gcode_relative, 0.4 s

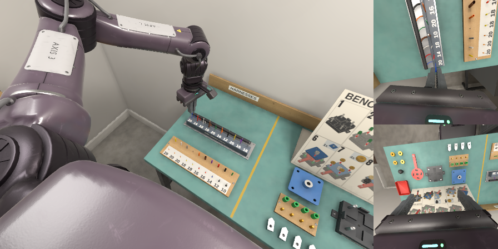R 482 -352 322, 0 0 -100, 0 100 0, 110. L 510 294 91, 0 0 -100, -97 25 0, 4. Base. Head 35 54. Camera 116 42 641, 47 33 -81, 57 -82 0

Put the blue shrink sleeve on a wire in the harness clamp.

T2 G91 G1 X0.4 Y-0.3 Z-22.8 A0.0 B0.0 C0.0 S0.0
